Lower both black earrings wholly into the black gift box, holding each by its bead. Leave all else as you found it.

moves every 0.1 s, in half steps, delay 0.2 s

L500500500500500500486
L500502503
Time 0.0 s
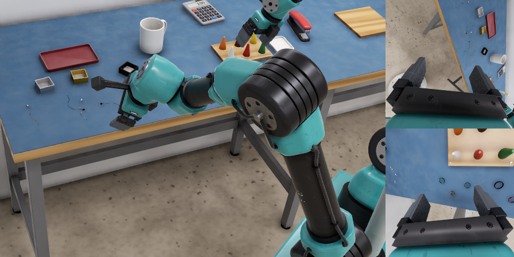C541 R572759653464593508579526556094 L482733532459580544515459590094

L498504506
L494510519496502502500
L490520539492504503500
L484532558488506505500
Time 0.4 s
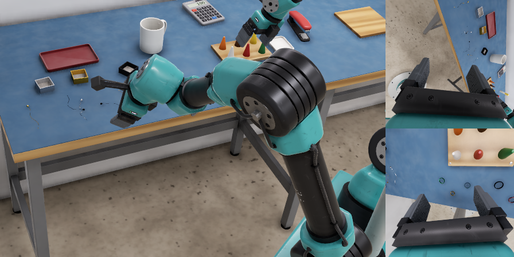C541 R572759653464593508579526556094 L481734534459580543516460590080

L479540572486508507500
L477544581486508507500
L477546581483508507500
L476546582483508507500
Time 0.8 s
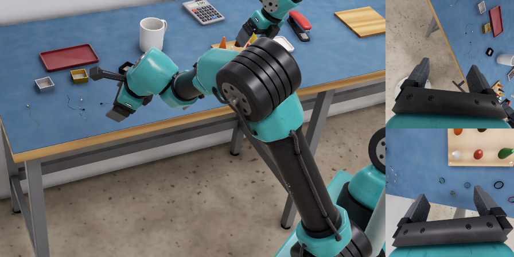C541 R572759653464593508579526556094 L477742549458583537522470593080

L477546584483508507500
L477546584485508508500
L477546584485508508500
L477544581485508508500
